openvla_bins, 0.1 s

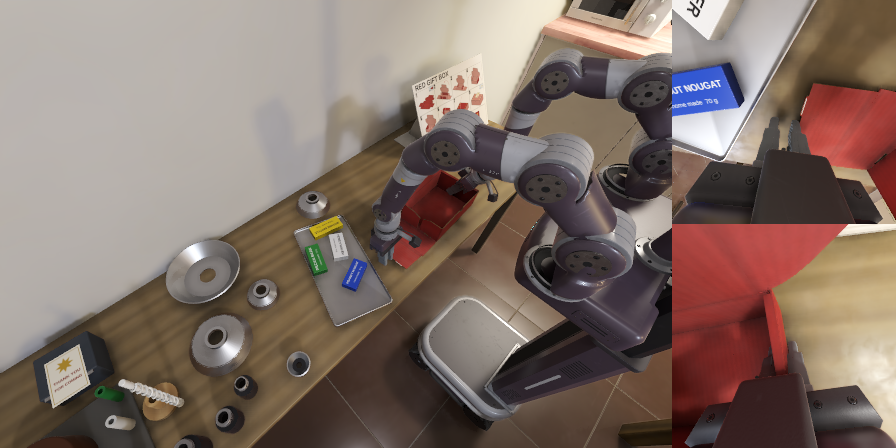R 432 -128 1127, -33 26 91, 71 -56 42, 14. L 156 107 955, 10 68 73, 70 -57 44, 17. Base. Camera 844, -1 -61 -79

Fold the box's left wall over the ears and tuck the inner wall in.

128 128 128 128 128 128 26 129 122 123 123 134 124 49 128 128 128
